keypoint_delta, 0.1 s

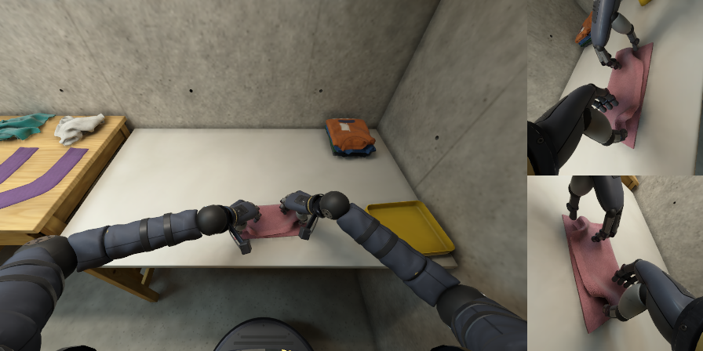R 103 634 366, 5 99 11, -75 -3 66, 50, tips 15 14 125, 21 79 125, 4 79 125, -12 80 122, -28 82 109. L -55 634 332, -6 99 11, -69 4 -72, 50, tips 15 -14 125, 21 -79 125, 4 -80 125, -12 -80 121, -28 -82 109. Base. Head 0 49. Camera 669, 0 75 66, 100 0 0

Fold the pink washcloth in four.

R501499500t500500500i500499501m500499500r500500500 L500499500503500504497500497t500500500i500500500m500500500r500500500l500500500 B500500500
